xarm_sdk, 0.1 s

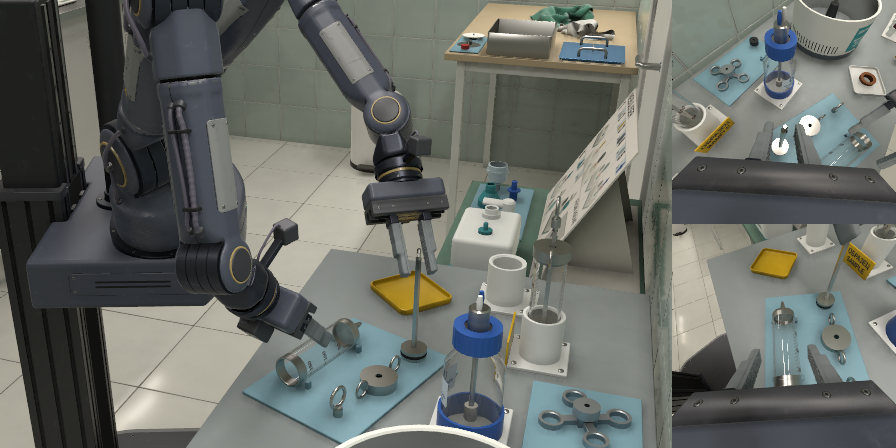R 276 -366 881, 45 53 -72, 76 -65 0, 62. L 437 -325 951, 14 -67 -73, -98 -20 0, 28. Base. Camera 275 -1352 1486, 4 91 -41, 100 -4 1
right.set_servo_cartesian([276.5, -366.2, 881.0, -179.9, -44.1, 49.3])
right.set_gripper_position(480)
left.set_servo_cartesian([436.9, -325.0, 951.4, 179.8, -43.4, -78.1])
left.set_gripper_position(215)
base.move(0.0, 0.0, 0.0)

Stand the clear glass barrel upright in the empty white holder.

left.set_servo_cartesian([437.3, -325.1, 951.1, 179.8, -43.5, -78.1])
left.set_gripper_position(0)
base.move(-0.1, 0.0, 0.0)
